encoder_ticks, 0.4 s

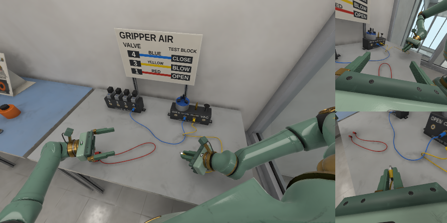R joints 47 66 -109 126 -19 -47 -75, 325 -202 83, 66 41 -63, 53 -85 1, 12. L joints 34 14 -21 49 144 -107 112, 472 83 149, -9 -99 -7, -100 9 0, 110. Torso joints 496. Base. Camera 99 -30 654, 64 -25 -72, -37 -93 0
2586,2798,806,3480,1829,1512,1195,12,2433,2211,1805,2609,3684,830,3317,110,496,0,0,2048

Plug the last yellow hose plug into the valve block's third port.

2531,2755,885,3483,1967,1290,1308,0,2433,2211,1805,2609,3684,830,3317,110,496,0,0,2048
